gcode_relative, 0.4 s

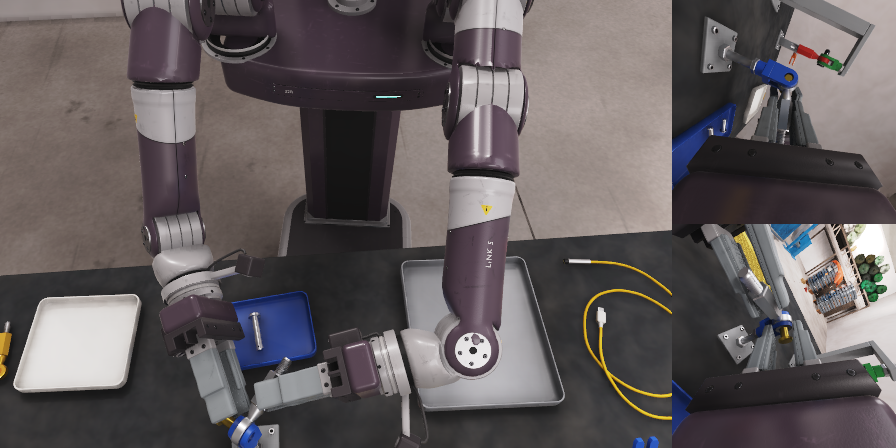R 665 -103 111, 87 44 -21, 35 -26 90, 27. L 652 -58 118, 25 -95 -19, 23 -13 96, 21. Camera 817 25 690, -57 -4 -82, -6 100 0

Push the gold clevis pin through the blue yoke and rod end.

T1 G91 G1 X-8.7 Y-16.2 Z-0.2 A0.0 B0.0 C0.0 S29.5
T2 G91 G1 X0.1 Y0.2 Z0.0 A0.0 B0.0 C0.0 S10.9
